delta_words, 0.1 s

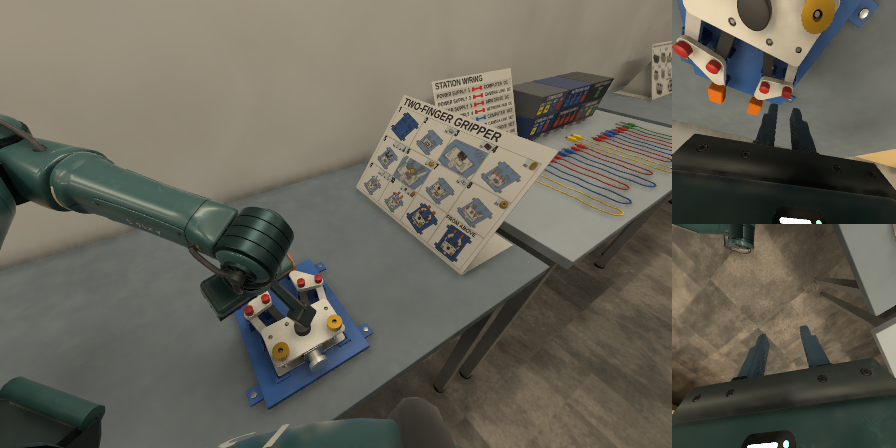R 425 287 156, 0 100 0, -10 0 100, 44. L -148 380 267, -32 89 33, -71 0 -70, 19. Base. Head 15 40. Camera 487, 0 64 76, 100 0 0

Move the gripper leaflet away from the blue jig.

R down 1 L up 16 tipaway 0 B500500500 E500500
